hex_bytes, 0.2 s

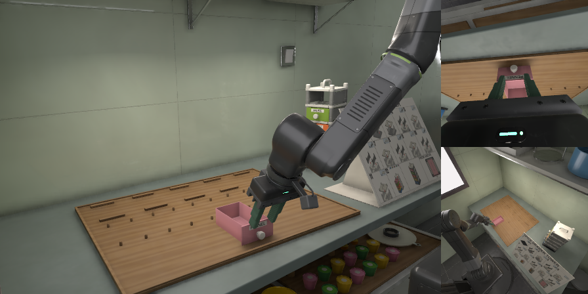R 86 340 718, -24 89 39, -85 0 -53, 41. Base. Camera 410, -1 24 97, 100 3 0

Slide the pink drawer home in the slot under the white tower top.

8467F28EF80A802800A1B800800800
